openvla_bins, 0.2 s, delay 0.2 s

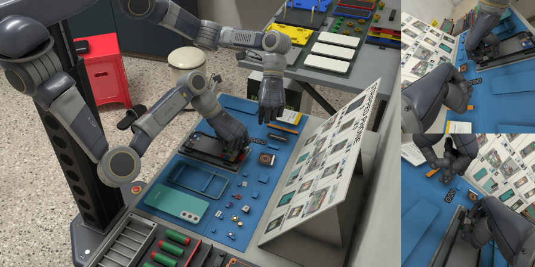R 96 42 1161, 6 74 67, 89 27 -38, 5, tips 18 32 106, 18 61 108, 6 44 63, -10 43 55, -22 42 51. L 186 -38 1193, -5 77 64, 12 -63 77, 0, tips 21 -44 80, 18 -47 124, 6 -43 74, -10 -40 66, -22 -39 60. Base. Camera 834, -5 -74 -67

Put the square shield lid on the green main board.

128 128 128 128 128 128 0 128 128 128 128 128 128 128 128 128 128 128 128 128 128 128 128 128 128 128 128 128 0 128 128 128 128 128 128 128 128 128 128 128 128 128 128 128 128 128 128
